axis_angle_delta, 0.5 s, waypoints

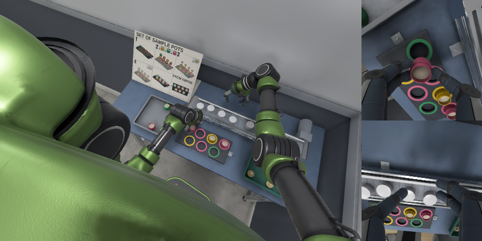R 636 58 152, 0 0 -100, 35 -94 0, 50, tips 0 -34 145, 12 33 147, -12 33 147. L 424 182 70, -1 1 -100, 90 -44 -1, 32, tips 0 25 145, 12 -23 146, -12 -24 147. Base. Camera 85 34 928, 36 23 -91, 55 -84 0

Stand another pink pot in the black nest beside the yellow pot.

right position: 0.0 0.0 0.0; gripper: 5.0; thumb: 0.0 -0.1 0.0; index: 0.0 0.0 0.0; middle: 0.0 0.0 0.0
left position: 1.1 -5.0 -0.2; rotation: -0.20 -0.12 -0.97 4.0; gripper: 1.7; thumb: 0.0 -1.1 -0.3; index: 0.0 0.8 -0.2; middle: 0.0 1.0 -0.3
base: 0.0 0.0 0.0
